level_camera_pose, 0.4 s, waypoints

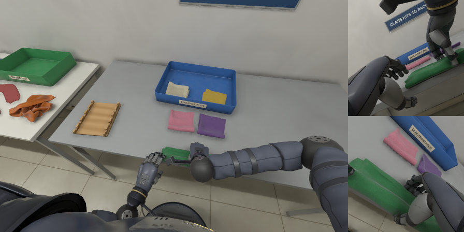R 85 623 241, 0 100 1, 15 -1 99, 64, tips 15 7 125, 21 86 125, 4 86 126, -13 81 122, -28 82 109. L -53 617 209, 36 71 61, -13 68 -72, 56, tips 15 -11 124, 21 -82 125, 4 -82 125, -13 -83 122, -28 -85 109. Base. Head 10 52. Camera 641, 0 79 61, 100 0 0
R521656310500600501515499599064t500500500i500500500m500500500r500500500l500500500 L487654302536571561487568428056t500500500i500500500m500500500r500500500l500500500 B500500500 E500500

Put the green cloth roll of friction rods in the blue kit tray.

R521651310499600506515494599066t500499500i500501500m500501500r500507500l500507500 Lt501500500l500501500
